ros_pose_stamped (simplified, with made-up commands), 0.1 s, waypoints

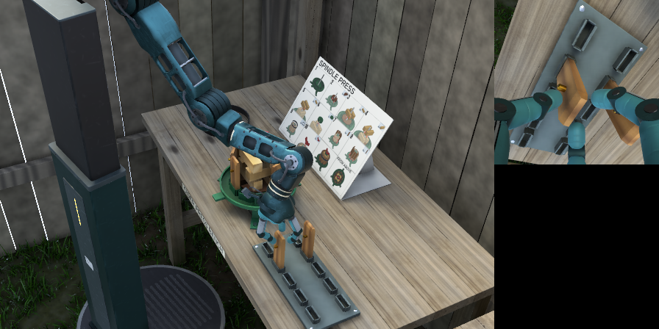R 187 -452 136, 16 -4 -99, 96 -24 17, 35, tips 0 -25 153, 22 13 152, -22 13 152. Base. Camera -620 -1279 1302, 50 60 -63, 77 -64 1
pose: {position: {x: 0.1874, y: -0.4516, z: 0.1359}, orientation: {x: 0.784, y: 0.614, z: 0.052, w: 0.068}}
gripper: {position: 0.0348}
thumb: {thumb_x: 0.0000, thumb_y: -0.0254, thumb_z: 0.1526}
index: {index_x: 0.0224, index_y: 0.0129, index_z: 0.1524}
middle: {middle_x: -0.0223, middle_y: 0.0129, middle_z: 0.1524}
base: {forward: 0.0000, left: 0.0000, turn_left: 0.000}

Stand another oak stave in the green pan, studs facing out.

pose: {position: {x: 0.1871, y: -0.4513, z: 0.1365}, orientation: {x: 0.785, y: 0.612, z: 0.054, w: 0.073}}
gripper: {position: 0.0296}
thumb: {thumb_x: 0.0000, thumb_y: -0.0214, thumb_z: 0.1546}
index: {index_x: 0.0184, index_y: 0.0110, index_z: 0.1534}
middle: {middle_x: -0.0183, middle_y: 0.0109, middle_z: 0.1534}
base: {forward: 0.0007, left: 0.0000, turn_left: 0.000}
